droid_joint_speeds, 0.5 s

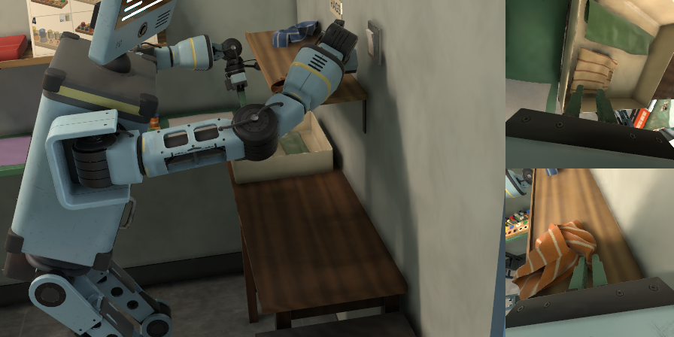R joints 114 5 -58 53 -80 78 -38, 627 70 390, 6 74 -67, 100 -8 0, 11. L joints 61 79 -38 73 -75 84 -11, 447 581 127, 13 -38 -92, 0 -92 38, 25. Torso joints 433. Base. Camera 252 -1578 994, 8 89 -45, 99 -13 -8

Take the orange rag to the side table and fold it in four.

[0.09, 0.07, 0.04, 0.09, 0.01, 0.01, 0.16, 0.95, -0.45, 0.57, -0.11, 0.76, 0.75, -0.85, -0.05, 0.70, 0.000, 0.000, 0.000, 0.000]
